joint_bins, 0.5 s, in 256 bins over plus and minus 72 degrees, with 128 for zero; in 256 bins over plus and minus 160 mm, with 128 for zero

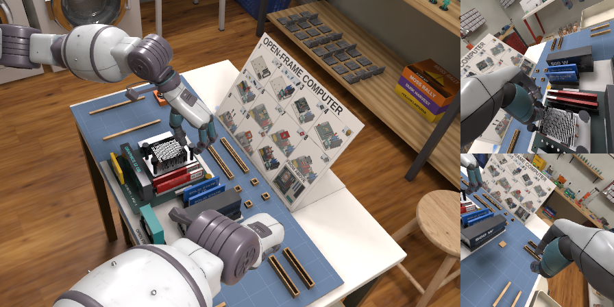R joints 138 69 -129 100 -93 36 -166, 750 -429 182, 0 0 -100, 95 32 0, 8, tips 21 38 153, 23 79 155, 8 55 93. L joints 76 24 -52 94 49 -72 8, 778 -34 107, 0 0 -100, -72 70 1, 24, tips 22 -36 154, 34 -80 154, 9 -81 154. Torso joints 468. Camera 501 -738 926, 33 58 -75, 91 -41 8

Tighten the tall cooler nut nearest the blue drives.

128 128 128 128 128 128 128 18 128 128 128 128 128 128 128 128 128 127 128 128 129 127 129 128 0 127 121 128 128 134 128 128 135 128 128
